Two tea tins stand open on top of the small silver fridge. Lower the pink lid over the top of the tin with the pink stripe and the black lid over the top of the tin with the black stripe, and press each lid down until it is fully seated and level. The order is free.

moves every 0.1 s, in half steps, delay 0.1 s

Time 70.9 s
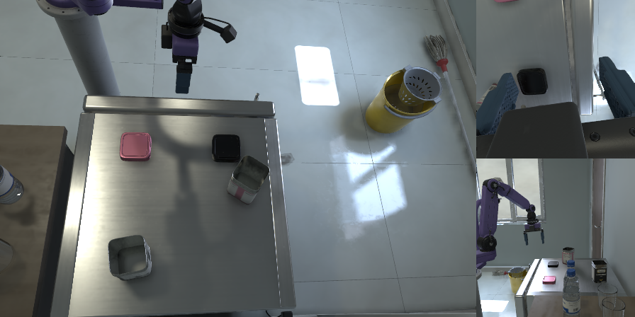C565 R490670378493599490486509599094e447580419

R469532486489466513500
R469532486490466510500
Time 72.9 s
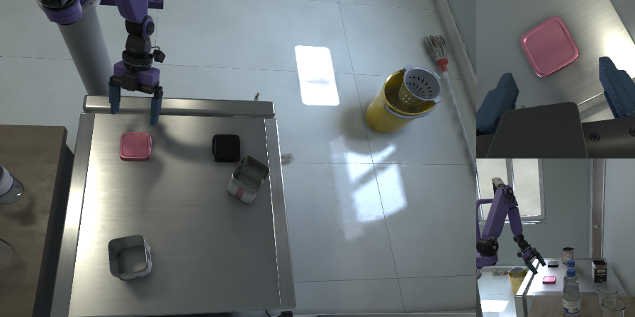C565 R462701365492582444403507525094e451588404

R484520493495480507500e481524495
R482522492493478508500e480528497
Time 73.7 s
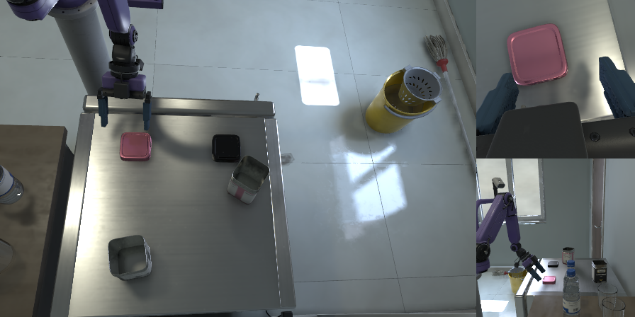C565 R456708362499578437400500501094e445597402

hold
hold
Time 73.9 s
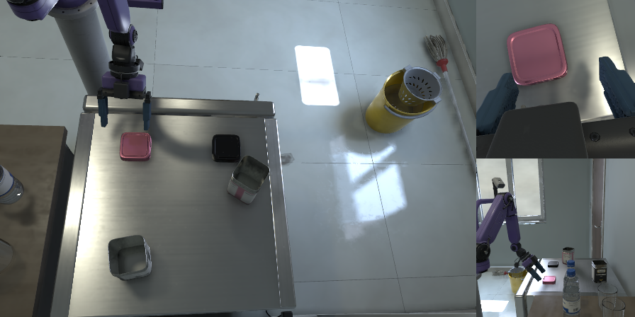C565 R456708362499578437400500501094e445597402

R510500490500498500500
R520504479500494500500e491508489
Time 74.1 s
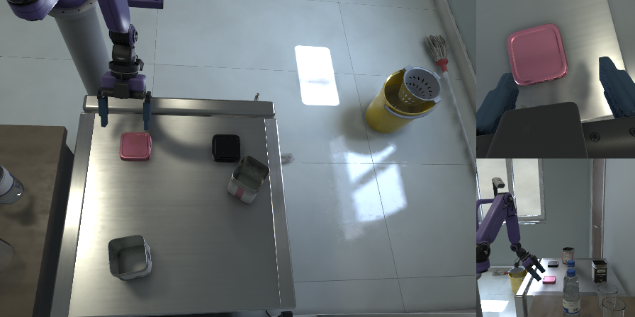C565 R457708362499578437400500500094e445597402

R526510469500492500500e489516485
R528516464500492500500e493522479
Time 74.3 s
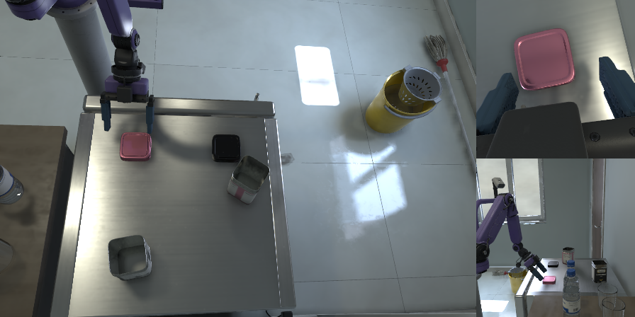C565 R459708359501578437400500498094e444598401

R518524467e497528479
R507530473e498532480
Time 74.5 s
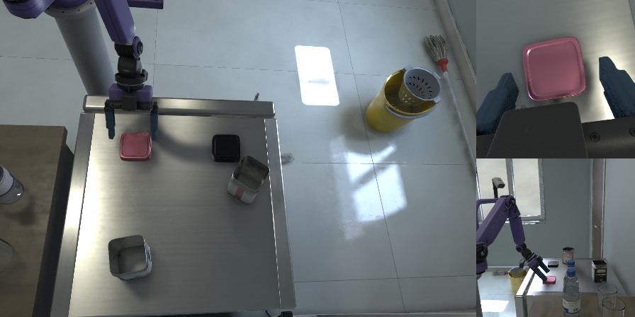C565 R462710355502578437400499495094e444600399

R503528480e498528485
R501522486e499522489
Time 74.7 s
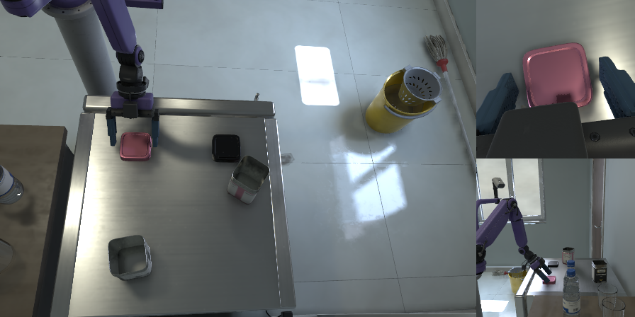C565 R463714352502578437400499495094e444604397

hold
R501502497
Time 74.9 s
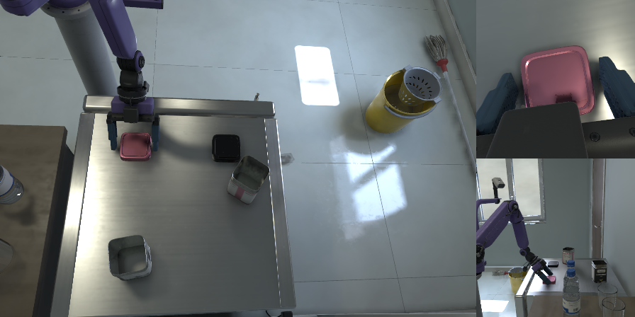C565 R462716350502578437400499495094e444607395

hold
hold
R498500501500500500460
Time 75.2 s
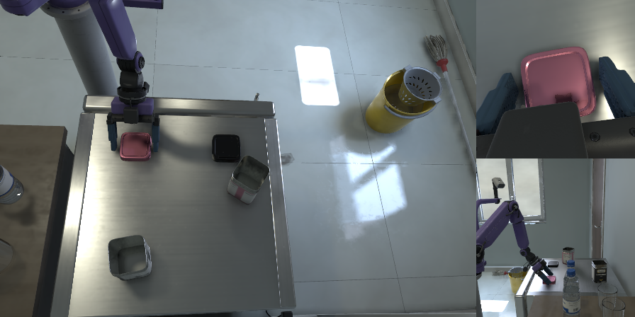C565 R463716350503578437400500495094e444607395

R498500501500500500460
R500500500500500500460
hold
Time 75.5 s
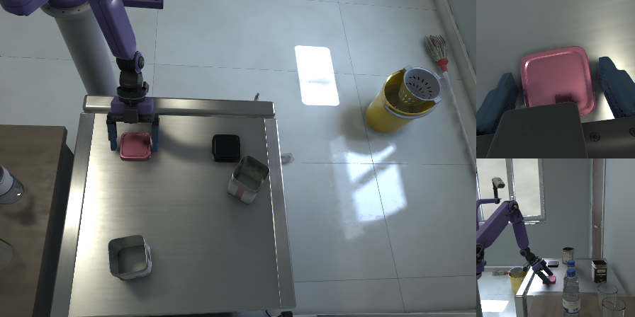C565 R462716350503578437400500495094e444607395

hold
R500500500500500500490
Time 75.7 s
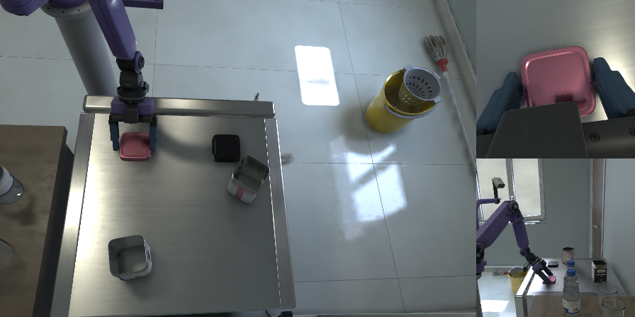C565 R463716350503578437400500495081e444607395

R500498500500500500490
R502482499500500500490
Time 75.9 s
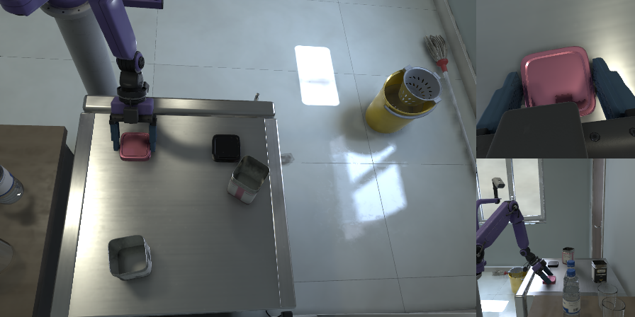C565 R463716350503578437400500495081e444607395

R506464499500496500500
R526452492500486500500
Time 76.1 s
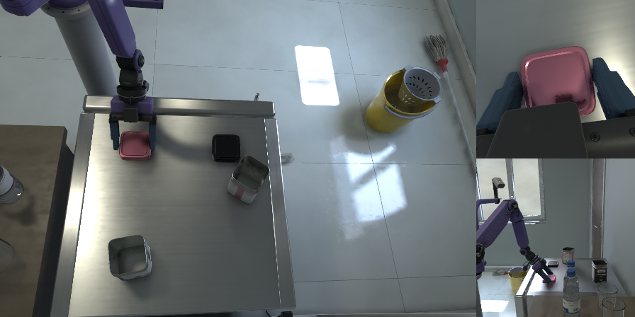C565 R463713350503578437400500495081e443606396

R547450485500476500500
R561452481500468500500
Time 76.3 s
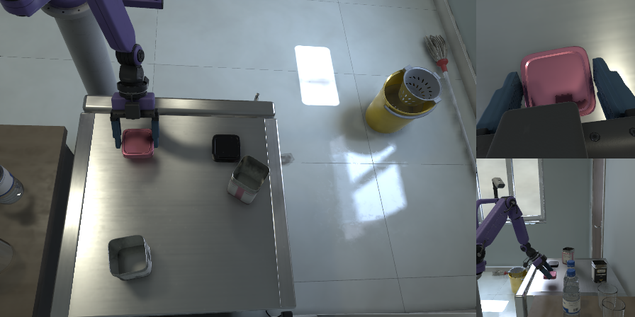C565 R466708349507578438401500488081e441602397

R563454480499464498500
R565454481499462498500
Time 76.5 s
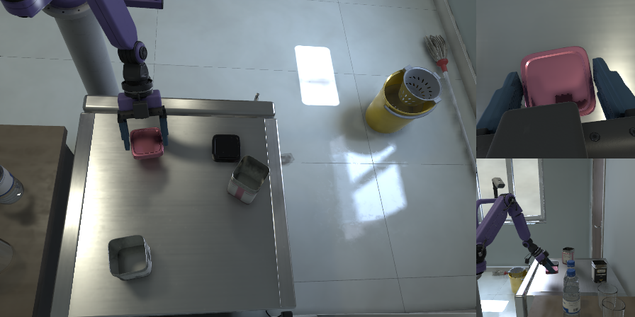C565 R473703347515578439403500475081e439598397

R565456481500462500500
R570458481500464500500
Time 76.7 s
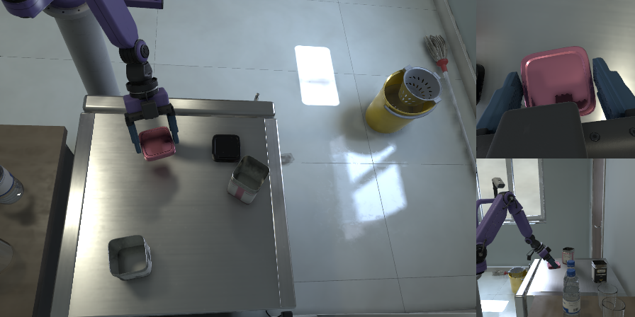C565 R481698345524578442408500461081e436596396

R571460480502464499500
R578464479500464500500
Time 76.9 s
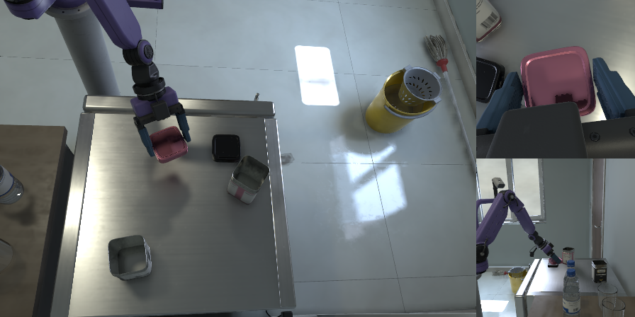C565 R488693343532578446414500449081e436595395

R579468478499464498500
R570476481499472498500
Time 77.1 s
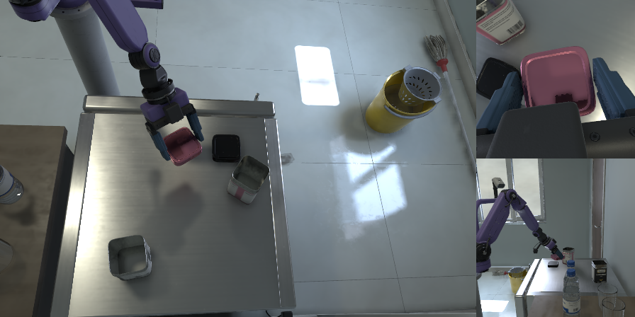C565 R497689340539578451422500437081e438593393

R555484483500480500500
R548486484500484500500
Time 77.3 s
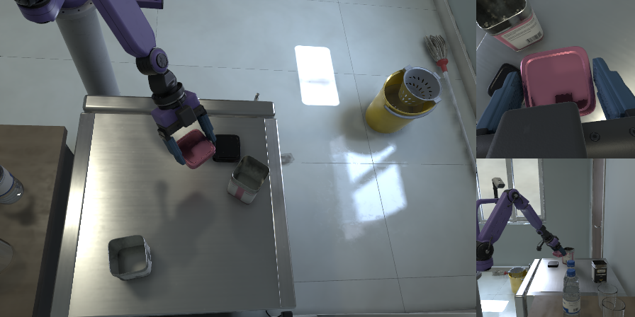C565 R504687338544578455429500430081e441593391

R548488484500486500500
R548490484499486498500
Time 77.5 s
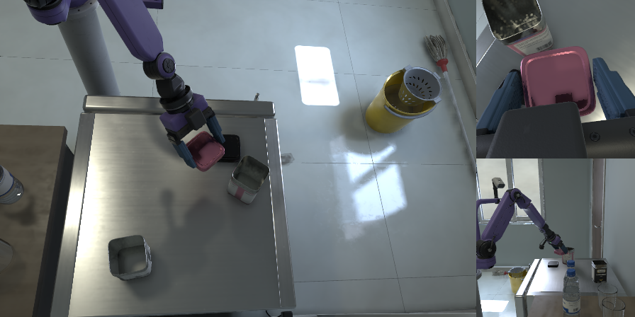C565 R509686336547578458433500426081e445593390

R547492485499488498500
R544494484500490500500
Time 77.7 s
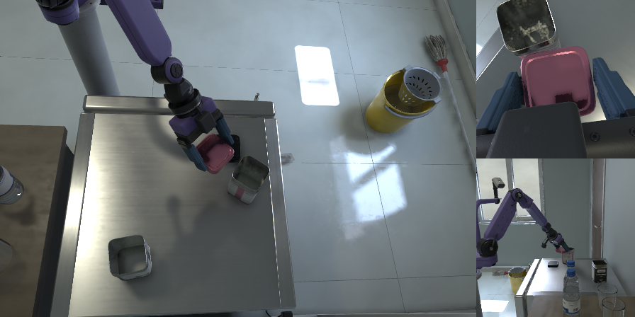C565 R515685335549578461437500422081e450593389

R548494487500490500500
R551496485500490500500
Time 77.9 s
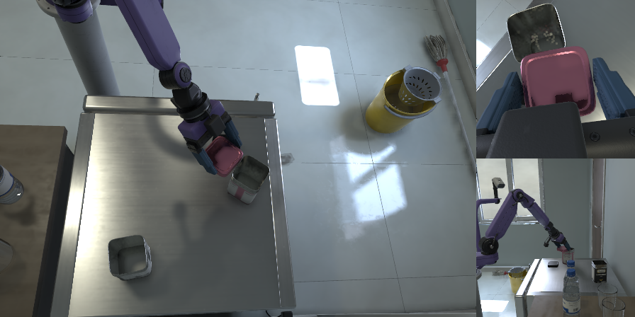C565 R520684334551578463441501420081e455593389

R563496478500488500500
R565498477498490501500
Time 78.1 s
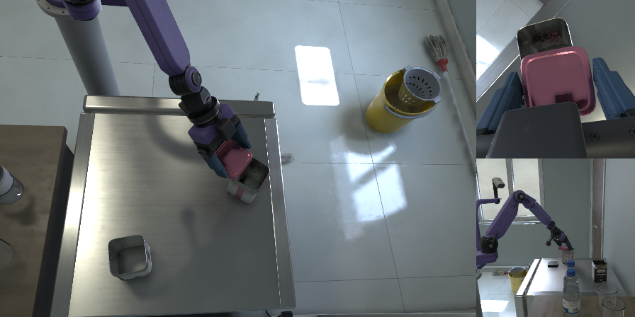C565 R526684332552578465444501417081e460595389

R550498483498494501500
R531498489
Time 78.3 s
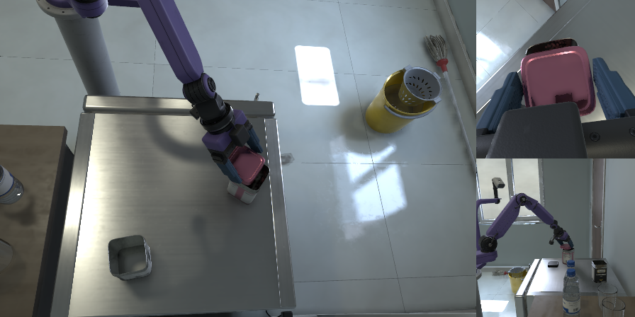C565 R533684329553578467447500415081e466598388

R513498495
hold
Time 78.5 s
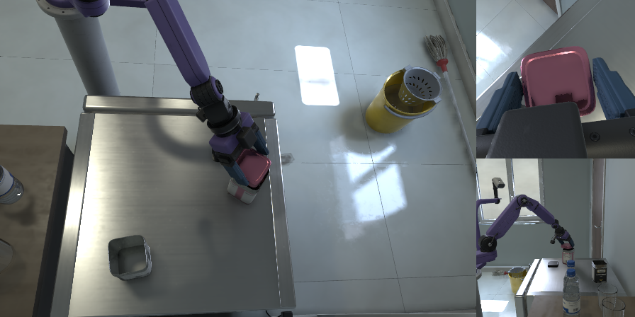C565 R536684328553578467448500415081e468600388

R499500498
hold
hold
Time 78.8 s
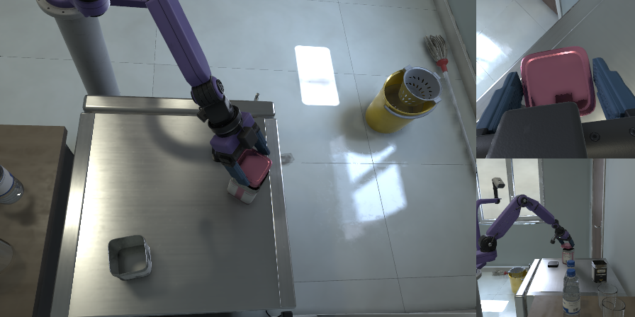C565 R536684328553578467448500415081e468600388

R501504497502496492500
R501508493503494485500
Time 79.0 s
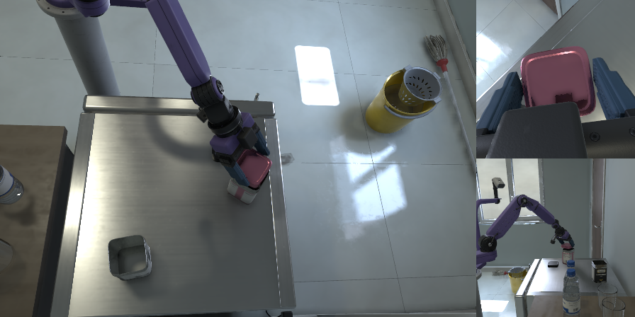C565 R536684328553578467448500415081e468600388

R501510493502498487500e477510472
R502510499502500492500e486510483
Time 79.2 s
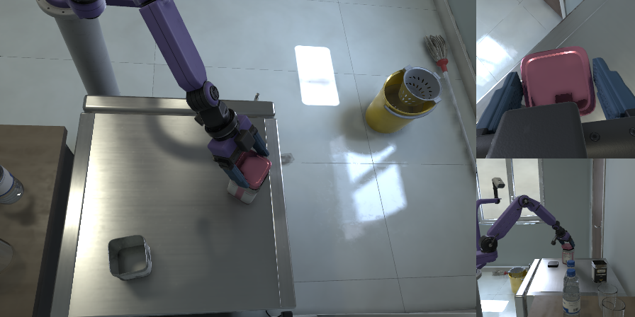C565 R536685327558575469449504414081e466601385

R500510500
R501510502
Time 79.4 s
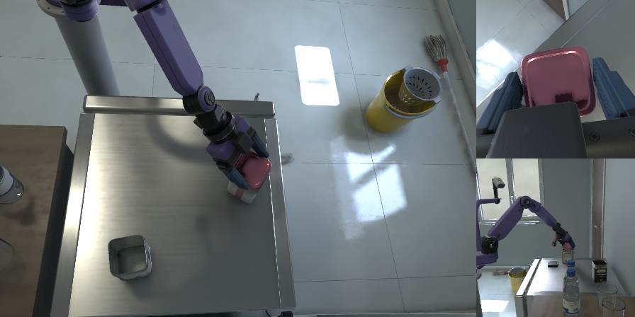C565 R536686327561573469449506414081e464602383

R504506500
R508502502
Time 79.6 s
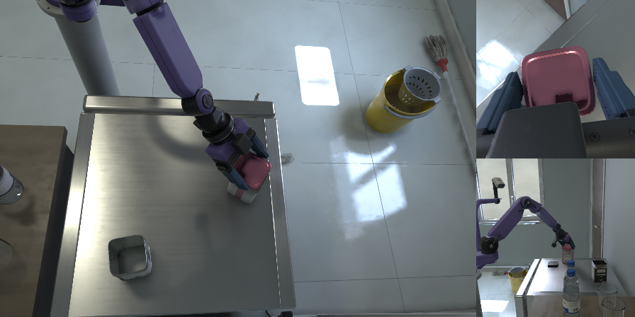C565 R536687327561573470450506414081e464603382

R506502503499500503500
R503504501498500508500
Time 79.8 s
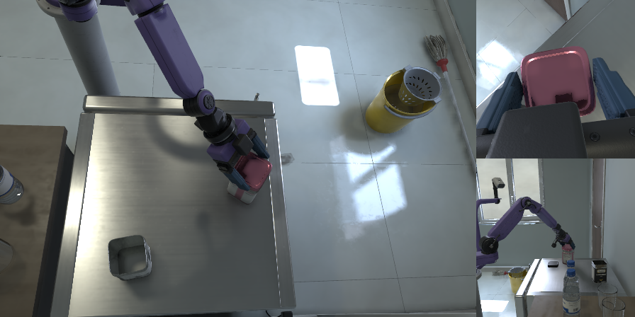C565 R537687327561573470450506414081e465603382

R500510500497500511500
R500516500498500513500
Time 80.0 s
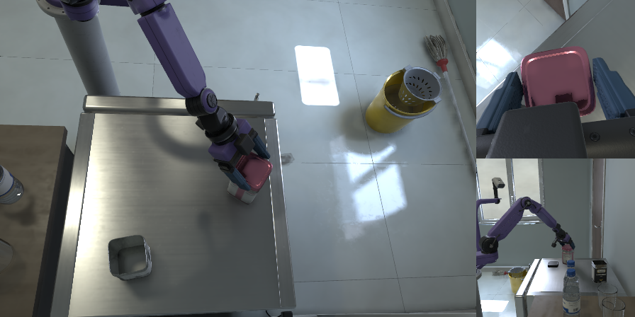C565 R537688327559575469450504414081e466603383

R500512500
R500504500499500503500
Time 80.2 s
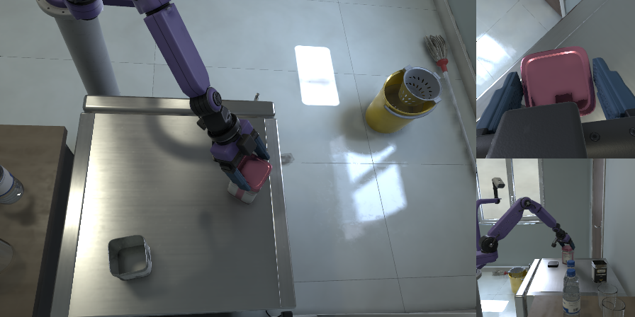C565 R537689327555577469450501414081e469604384

hold
hold
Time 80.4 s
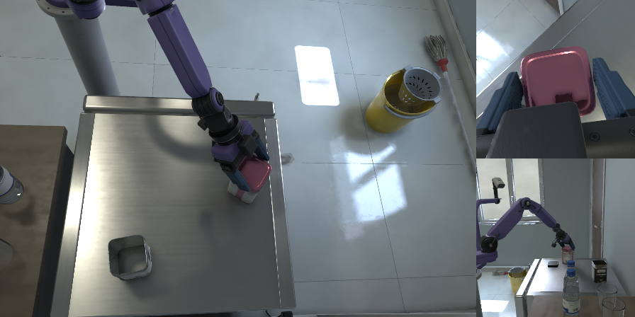C565 R537690327555578468450500414081e469604384

R500508500
R500518500
